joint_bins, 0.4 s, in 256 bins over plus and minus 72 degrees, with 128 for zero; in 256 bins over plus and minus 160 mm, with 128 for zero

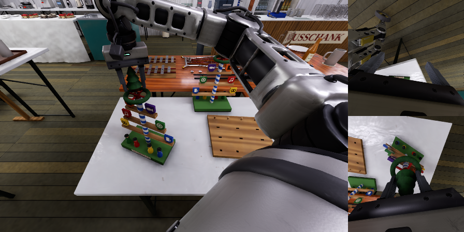R joints 97 37 -82 90 -85 103 -109, 481 -175 360, 1 0 -100, 31 95 0, 49. L joints 123 101 -122 126 -84 84 -49, 301 356 254, 7 -25 -97, 97 26 0, 110. Torso joints 456. Base. Head -38 45. Camera 104 -50 591, 56 -43 -71, -61 -79 0

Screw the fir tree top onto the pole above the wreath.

126 129 127 129 127 127 128 92 128 128 128 128 128 128 128 255 128 128 128 128 128 128
